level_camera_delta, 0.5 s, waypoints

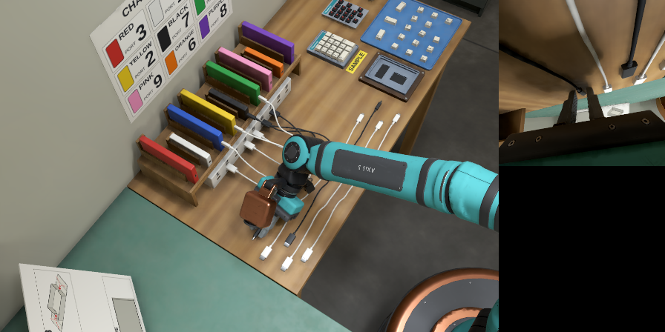R -52 1182 484, -50 71 -50, 70 0 -72, 19. Camera 1199, -6 87 49, 100 6 0

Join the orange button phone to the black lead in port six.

R497501497501501500500
